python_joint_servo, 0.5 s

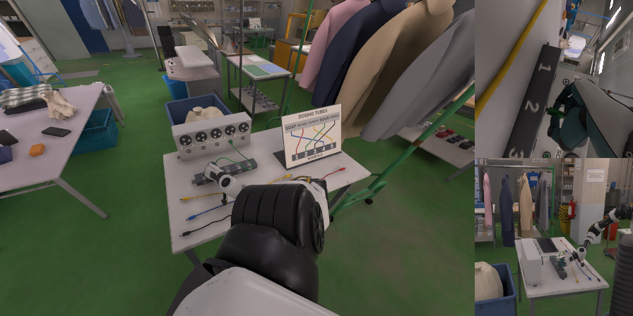R joints -31 45 91 -58 -34 48, 347 -554 872, 26 -86 -44, 96 26 7, 1, tips 15 37 105, 18 60 108, 6 45 63, -10 43 56, -22 42 51. Torso joints 408. Base. Head -67 45. Camera 23 -77 1514, 27 -65 -71, -92 -39 1
arm.servo_j([-0.533, 0.788, 1.585, -1.017, -0.587, 0.831])
arm.gripper.move(0.001)
arm.move_thumb(0.015, 0.037, 0.105)
arm.move_index(0.018, 0.060, 0.108)
arm.move_middle(0.006, 0.045, 0.063)
arm.move_ring(-0.010, 0.043, 0.056)
arm.move_little(-0.022, 0.042, 0.051)
torso.move(0.408)
base.move(0.000, 0.000, 0.000)
head.move(-1.169, 0.780)

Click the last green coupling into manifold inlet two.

arm.servo_j([-0.537, 0.778, 1.572, -1.034, -0.581, 0.842])
arm.gripper.move(0.000)
arm.move_thumb(0.021, 0.056, 0.092)
arm.move_index(0.023, 0.038, 0.093)
arm.move_ring(-0.010, 0.043, 0.055)
base.move(0.000, 0.000, 0.001)
